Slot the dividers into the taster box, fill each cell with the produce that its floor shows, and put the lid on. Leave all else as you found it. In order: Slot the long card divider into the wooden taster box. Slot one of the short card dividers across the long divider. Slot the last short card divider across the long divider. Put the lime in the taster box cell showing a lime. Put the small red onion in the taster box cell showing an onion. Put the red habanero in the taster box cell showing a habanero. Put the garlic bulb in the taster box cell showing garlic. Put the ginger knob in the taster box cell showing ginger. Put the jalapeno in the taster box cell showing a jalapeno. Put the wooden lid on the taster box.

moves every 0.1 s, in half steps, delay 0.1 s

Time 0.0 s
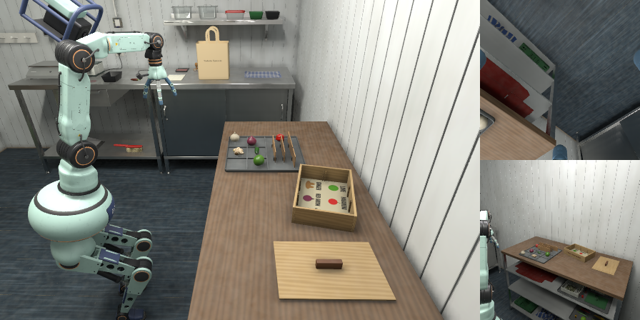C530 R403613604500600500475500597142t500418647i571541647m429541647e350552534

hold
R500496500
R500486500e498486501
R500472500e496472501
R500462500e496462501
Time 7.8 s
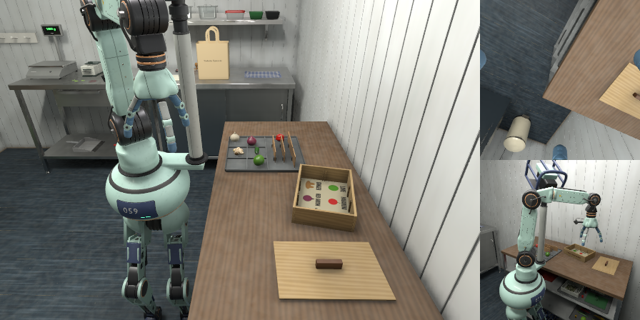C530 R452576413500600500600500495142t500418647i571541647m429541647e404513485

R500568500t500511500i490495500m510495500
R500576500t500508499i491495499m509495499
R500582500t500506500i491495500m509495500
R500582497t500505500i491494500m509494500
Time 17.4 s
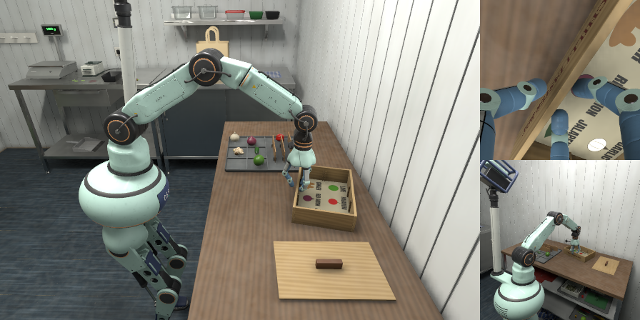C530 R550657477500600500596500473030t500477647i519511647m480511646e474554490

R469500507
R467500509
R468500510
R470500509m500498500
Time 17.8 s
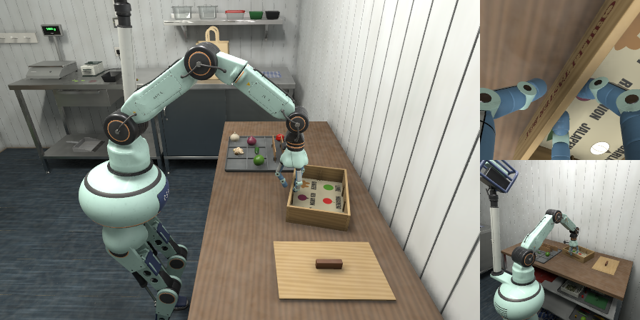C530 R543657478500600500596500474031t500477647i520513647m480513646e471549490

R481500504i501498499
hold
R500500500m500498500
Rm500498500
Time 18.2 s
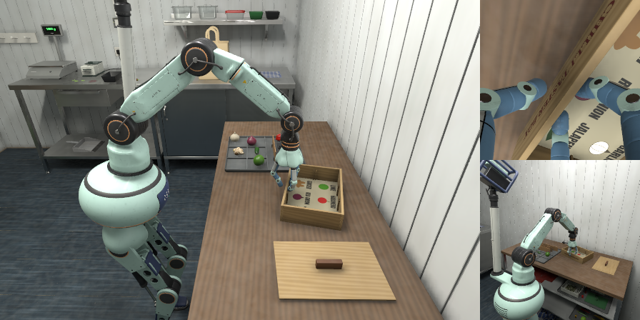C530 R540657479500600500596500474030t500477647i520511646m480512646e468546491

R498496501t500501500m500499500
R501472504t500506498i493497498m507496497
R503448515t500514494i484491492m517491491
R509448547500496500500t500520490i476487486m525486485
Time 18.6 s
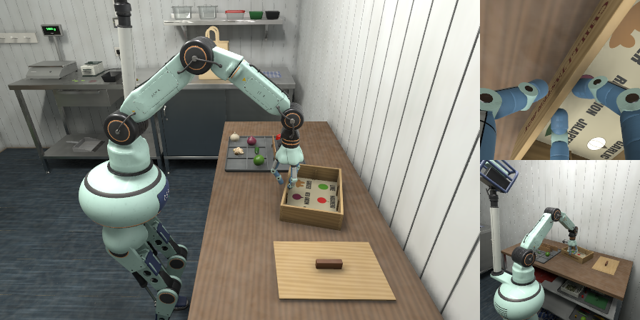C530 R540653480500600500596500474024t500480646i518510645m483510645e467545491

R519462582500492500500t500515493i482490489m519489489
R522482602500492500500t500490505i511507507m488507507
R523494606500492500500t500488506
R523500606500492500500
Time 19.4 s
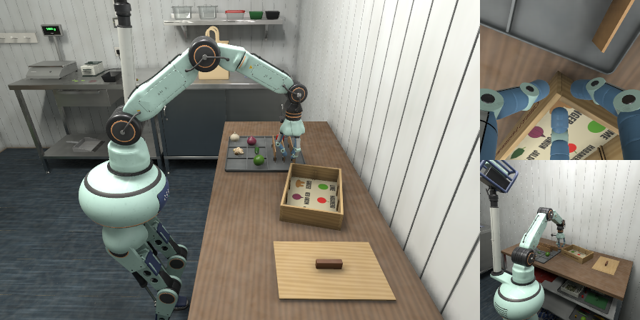C530 R548646521500600499599500484025t500480647i518510647m482510646e470547509

R523502606502492499500
R523500606500492500500
R523500606500492500500
R522502602502492499500
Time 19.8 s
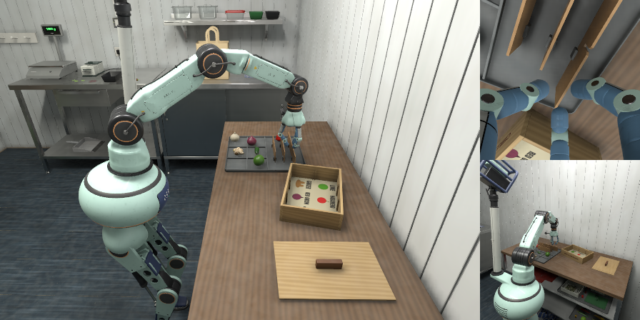C530 R553646544500600499600500490025t500480647i518510647m482510647e473555520

R521504595502492499500
R515512570502494499500
R509522545
R505516521
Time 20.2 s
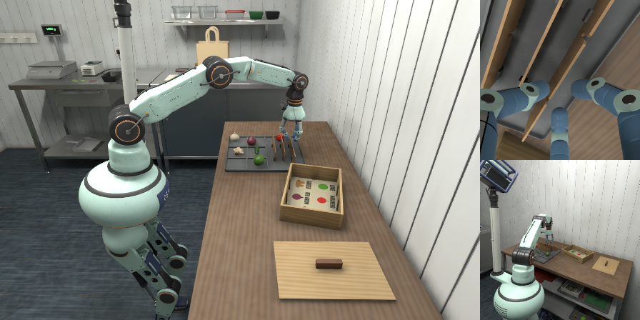C530 R557647561500600499600500495025t500480647i518510647m482510647e477567530

R502506506500498500500
hold
hold
R502522499
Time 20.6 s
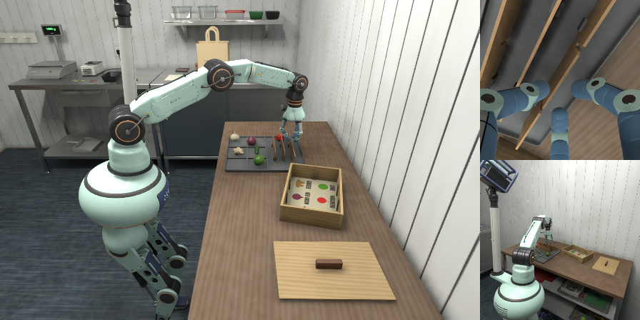C530 R557649564500600499600500496025t500480647i518510647m482510647e478570532

R502540499501502502500
R502548499
R502538499
R500524500
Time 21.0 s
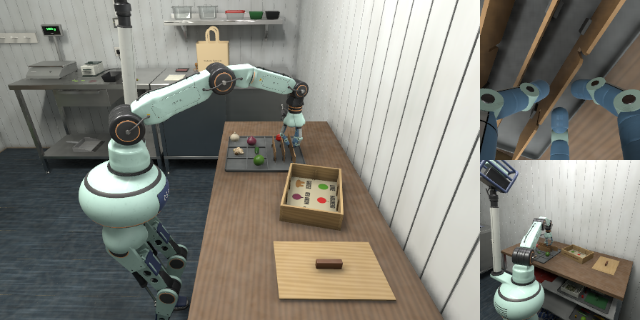C530 R558656563500600500600500495025t500480647i518510647m482510647e479573532

hold
hold
hold
Rt500505500i496497500m505498500
hold
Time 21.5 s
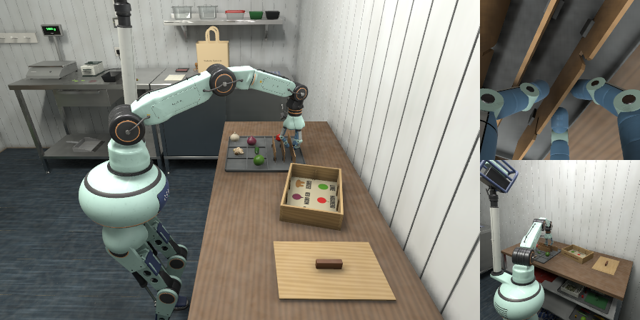C530 R558659563500600500600500495025t500480647i518510647m482510647e480575532

Rt500505500i495497500m505497500
Rt500505500i495497500m505497500
Rt500505500i495497500m505497500
Rt500505500i495497500m505497500
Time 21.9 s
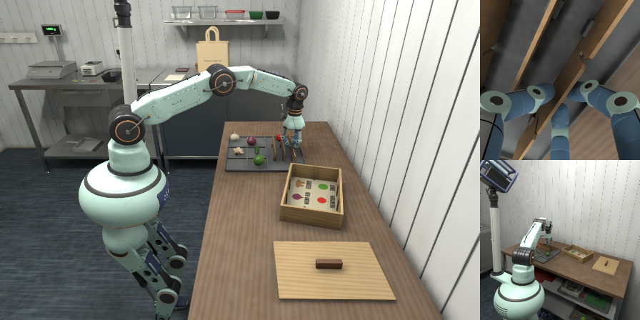C530 R558659563500600500600500495012t500486647i512507647m488507647e480575532

Rt500505500i495497500m505497500
Rt500500499i495497500m505497500
Rt500499499i499500499m506496499
Rt500507497i492495495m508495495
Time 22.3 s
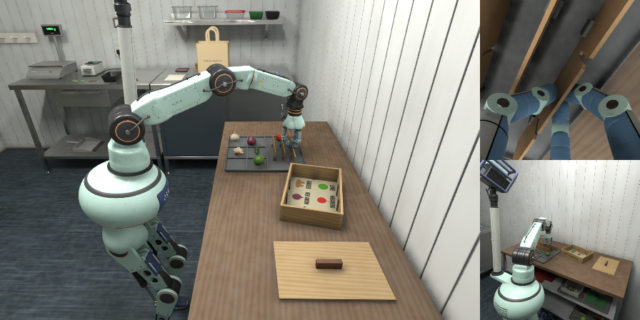C530 R558659563500600500600500495004t500488647i508505648m492505648e480574532

Rt500514494i486492490m514492490
Rt500518491i481489486m518489485
Ri482489487
Rt500515492
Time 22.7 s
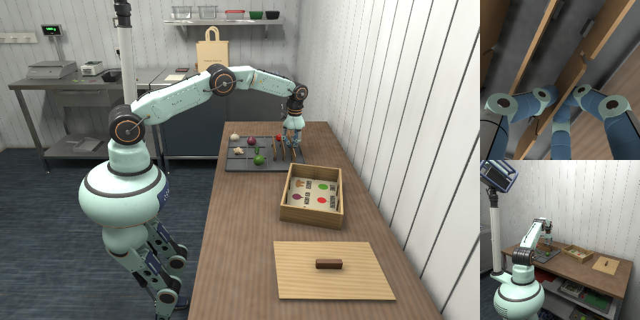C530 R558659563500600500600500495000t500491646i506504646m495504646e480575532

Rm516489488
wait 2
R500470500
R499438498
R500414493
R501410480
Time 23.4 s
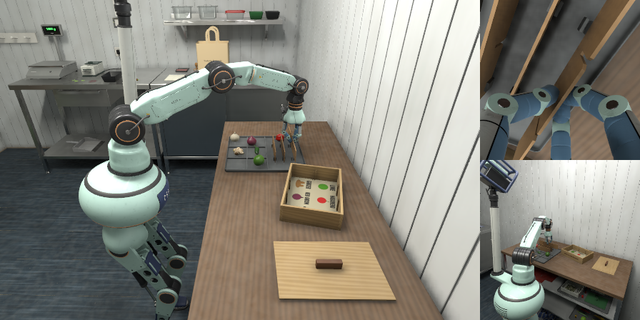C530 R558653563500600500600500495000t500491646i506504646m495504646e479572532

R504436443501504502500
R504470409501508502500
R506492391501508502500
R506498391503508500500
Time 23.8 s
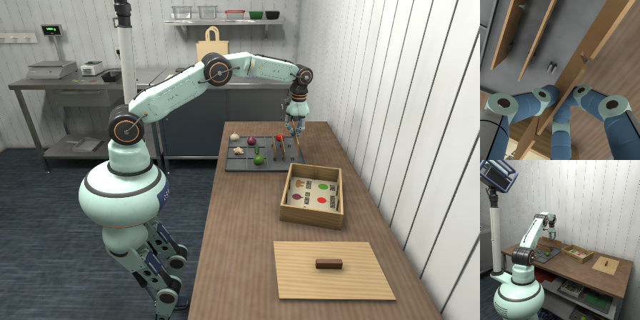C530 R559639549499600500600501492000t500491646i506504646m495504646e477563525

R506502393501508502500
R506502391501508502500
R506502391501508502500
R506500391500508500500
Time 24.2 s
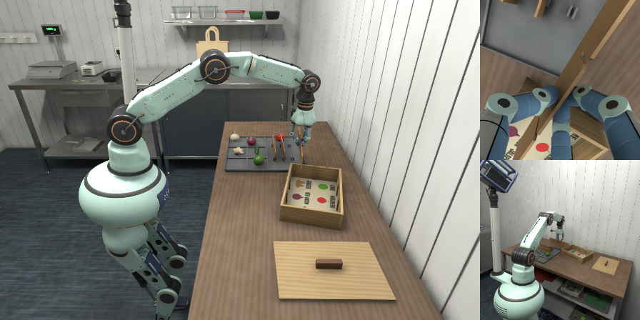C530 R560639525498600502599502486000t500491646i506504646m495504646e477558513

R506502391500508500500
R506502391501510502500
R505502392501508502500
R505502392501508502500
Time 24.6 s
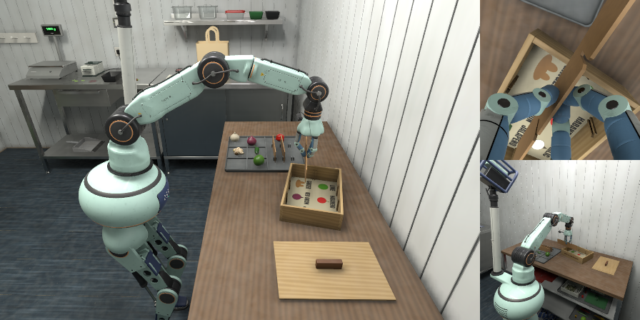C530 R561639504498600503598502480000t500491646i506504646m495504646e478558502

R506502393501508502500t500516491m515490489
R506502401500508500500
R504502419500506500500
R503500442500504500500
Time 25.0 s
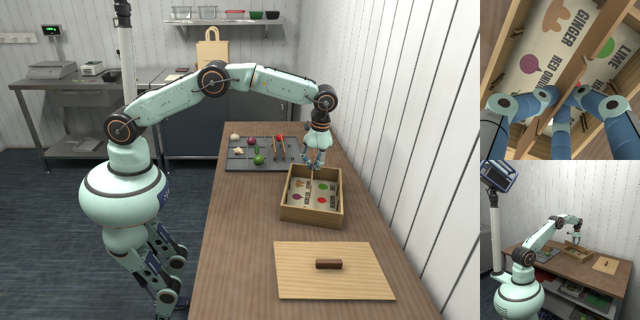C530 R563640482497600505597504474000t500491646i506505646m495505646e479563490

R503500469
R500500490
hold
hold
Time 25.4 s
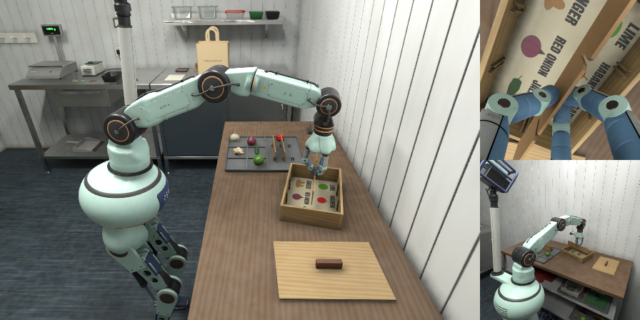C530 R563640473498600505596504473000t500491646i506505646m495505646e480566486

Ri482489487
R501506502
R501510502500500497500
R500512500499500496500
R499510498
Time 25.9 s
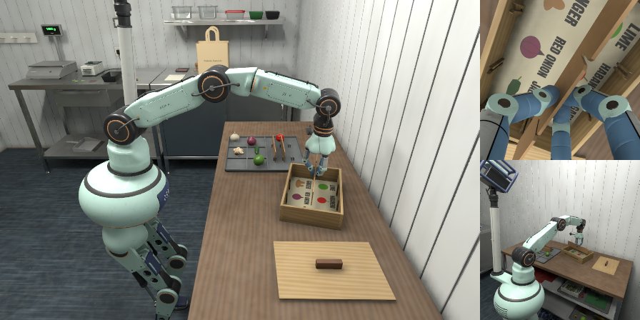C530 R563641474498600505596503473000t500491646i506505646m495505646e480565486

R500510500
R502510499
R499510496
R498510494
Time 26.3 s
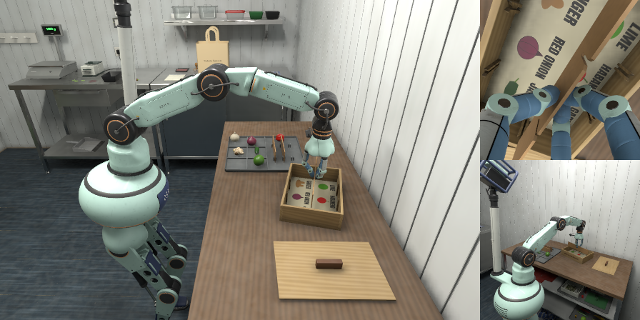C530 R563643473499600504596502473000t500491646i506505646m495505646e480565486

R499510496
R499510498498500501500
R500512500496500501500
R500512503496500501500
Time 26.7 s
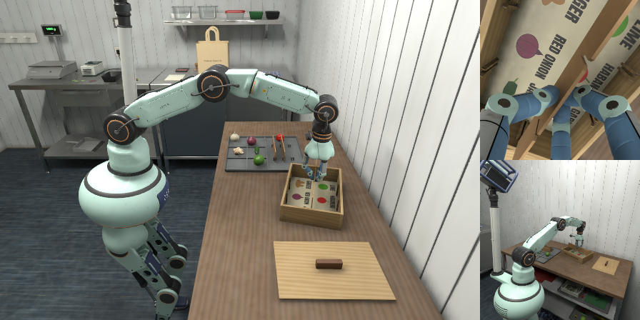C530 R563646472499600504596502473000t500491646i506505646m495505646e480565486

R500512503i483489488m514490490
R501512502498500501500
R501512502497500502500
R502510503
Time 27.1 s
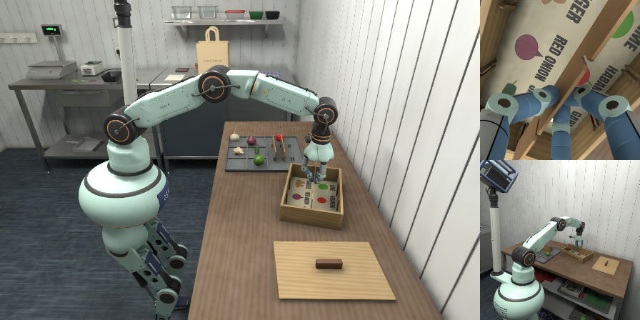C530 R563648473499600502596502473000t500491646i506505646m495505646e480566487

R501510502
R500510500
R500512500
R500512500t499516491i482489487
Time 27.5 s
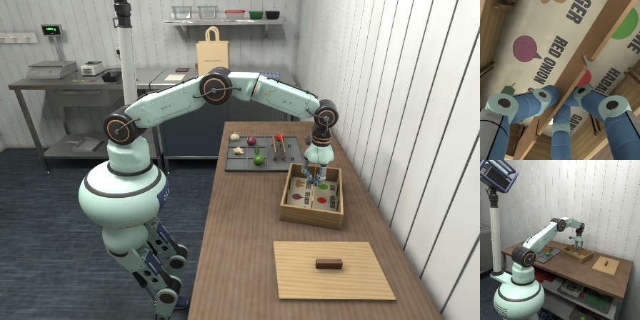C530 R563650473498600501596502473000t500491646i506505646m495505646e481568487

R498512501
R498512501
R500512500
R502512499
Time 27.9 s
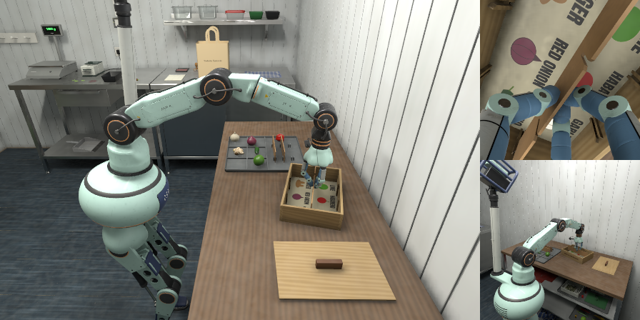C530 R563653473498600501596502473000t500491646i506505646m494505646e481568487

R502510499
R500510500
R500510500
R500512500
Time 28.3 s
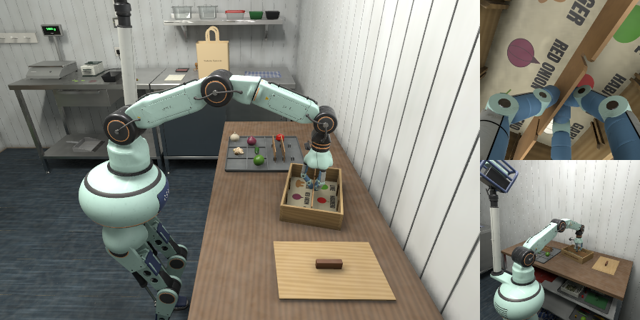C530 R563656473498600501596502473000t500491646i506505646m494505646e482569487

R500512500
R500512500
R500510500
R500510500
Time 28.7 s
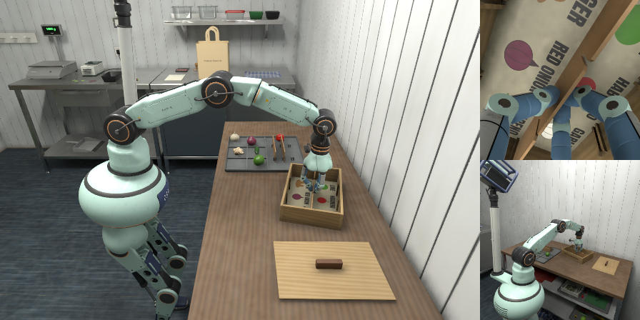C530 R563658473498600501596502473000t500491646i506505646m494505646e482570487

R500508500
hold
R500500500
hold
Rt499516491i483488488m514490491
